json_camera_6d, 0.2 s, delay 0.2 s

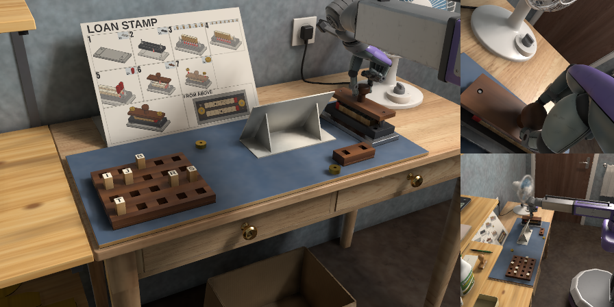R 330 -159 1184, -3 88 47, 87 -20 45, 12, tips 16 24 122, 15 68 123, 7 33 70, -8 29 64, -17 31 57. Base. Camera 566, 1 -87 -50
{"arm": {"position": [0.330, -0.159, 1.184], "rotation": [-0.489, -0.426, 0.761, 0.872, -0.204, 0.446], "gripper": 0.012, "thumb": [0.016, 0.024, 0.122], "index": [0.015, 0.068, 0.123], "middle": [0.007, 0.033, 0.070], "ring": [-0.008, 0.029, 0.064], "little": [-0.017, 0.031, 0.057]}, "base": [0.000, 0.000, 0.000]}

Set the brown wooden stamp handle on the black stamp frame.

{"arm": {"position": [0.330, -0.152, 1.188], "rotation": [-0.489, -0.427, 0.761, 0.872, -0.204, 0.446], "gripper": 0.000, "thumb": [0.017, 0.045, 0.115], "index": [0.018, 0.047, 0.118], "middle": [0.007, 0.032, 0.071], "ring": [-0.008, 0.028, 0.064], "little": [-0.017, 0.031, 0.058]}, "base": [0.000, 0.000, 0.000]}
